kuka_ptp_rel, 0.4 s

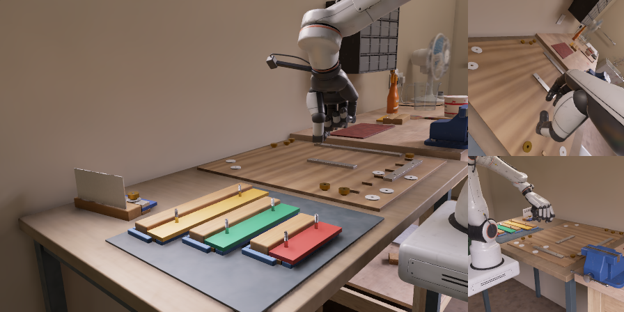R joints -19 -13 130 -62 81 83, 465 -3 103, -1 3 -100, 32 -95 -3, 15, tips 24 40 154, 25 92 156, 9 62 105, -14 57 94, -30 56 84. Torso joints 435. Camera -38 858 317, 67 -71 -24, -73 -68 -4

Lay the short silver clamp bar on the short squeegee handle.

PTP_REL {A1 14.64, A2 8.66, A3 -7.88, A4 0.38, A5 -1.32, A6 -0.10}
GRIP(15.1)
